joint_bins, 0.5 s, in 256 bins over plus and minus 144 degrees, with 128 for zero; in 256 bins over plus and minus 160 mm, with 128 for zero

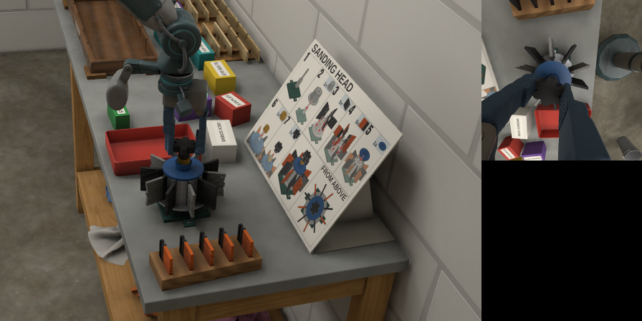R joints 4 43 92 1 45 -75, 631 -39 149, 0 1 -100, -94 33 0, 42. Torso joints 281. Camera 292 -1296 993, 30 78 -55, 95 -31 8

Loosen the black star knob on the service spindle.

130 129 126 128 129 71 92 128
